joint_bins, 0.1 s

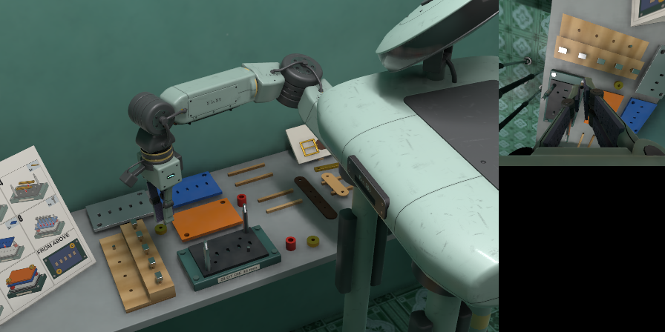R joints -9 109 -79 103 -70 96 2, 438 427 938, 0 1 -100, 92 38 1, 5. Torso joints 594. Base. Camera -632 519 1774, 80 -21 -57, -29 -96 -5

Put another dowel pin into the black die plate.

138 127 131 146 129 124 136 0 128 128 128 128
